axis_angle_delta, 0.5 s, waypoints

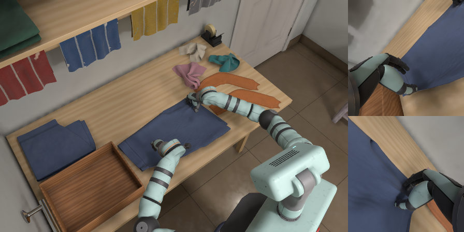R 663 -346 820, 0 0 -100, 97 -24 0, 37, tips 13 14 104, 18 65 105, 3 63 105. L 577 -2 912, 0 0 -100, -98 19 0, 40, tips 12 -13 105, 18 -66 105, 3 -66 105. Base. Camera 178 421 2052, 35 -44 -83, -77 -63 2

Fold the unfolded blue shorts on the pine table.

right position: 0.7 -0.2 0.0; gripper: 3.6; thumb: 0.0 0.1 0.0; index: 0.0 0.0 0.0; middle: 0.0 0.1 0.0
left position: 0.0 0.0 0.0; gripper: 4.0; thumb: 0.0 0.0 0.0; index: 0.0 0.0 0.0; middle: 0.0 0.0 0.0
base: 0.0 0.0 0.0
